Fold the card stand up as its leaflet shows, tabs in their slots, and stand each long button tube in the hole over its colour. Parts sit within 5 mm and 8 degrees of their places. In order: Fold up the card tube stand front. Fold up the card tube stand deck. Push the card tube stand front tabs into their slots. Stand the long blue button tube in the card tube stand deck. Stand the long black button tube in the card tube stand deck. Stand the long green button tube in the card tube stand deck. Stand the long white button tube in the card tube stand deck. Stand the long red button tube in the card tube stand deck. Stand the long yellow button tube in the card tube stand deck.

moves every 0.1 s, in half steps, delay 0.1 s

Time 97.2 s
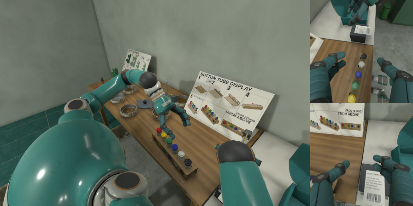C535 R563614326544574551576500435055t500463645i512536647m488536647e512568226 L516606353548572450429499430075t500547646i512454647m488454646e454586445

hold
hold
hold
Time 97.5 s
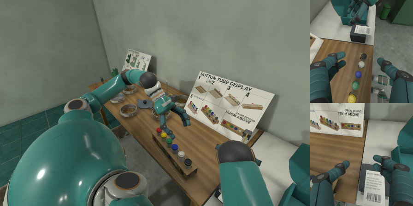C535 R563614326544574551576500435055t500463645i512536647m488536647e512568226 L516606353548572450429499430075t500547646i512454647m488454646e454586445

done
